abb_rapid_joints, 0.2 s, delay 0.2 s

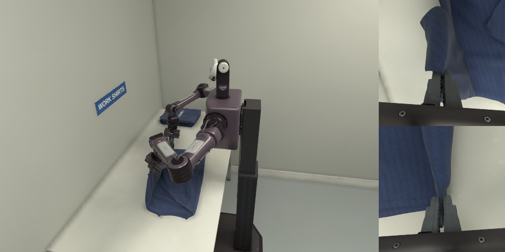R joints 72 57 -92 107 -71 -20 41, 454 -250 881, 14 -1 -99, 99 8 14, 5. L joints 69 74 -78 131 -64 -22 29, 428 214 977, 38 -18 -91, -85 32 -42, 4. Torso joints 784. Base. Camera -84 1341 1909, 21 -86 -47, -97 -22 -4
T_ROB_R: MoveAbsJ [72.5,57.5,-91.9,106.7,-71.0,-20.2,41.4], vmax, fine, tool0;
T_ROB_R: g_MoveTo 4.8;
T_ROB_L: MoveAbsJ [68.9,74.3,-78.1,131.1,-64.2,-21.6,28.5], vmax, fine, tool0;
T_ROB_L: g_MoveTo 3.6;
Set_torso [784.0];
Set_base [0.0,0.0,0.0];

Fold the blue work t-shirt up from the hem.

T_ROB_R: MoveAbsJ [71.3,60.1,-93.0,110.4,-68.7,-22.5,41.9], vmax, fine, tool0;
T_ROB_R: g_MoveTo 4.7;
T_ROB_L: MoveAbsJ [67.1,75.0,-79.0,136.2,-68.6,-21.7,32.1], vmax, fine, tool0;
T_ROB_L: g_MoveTo 4.0;
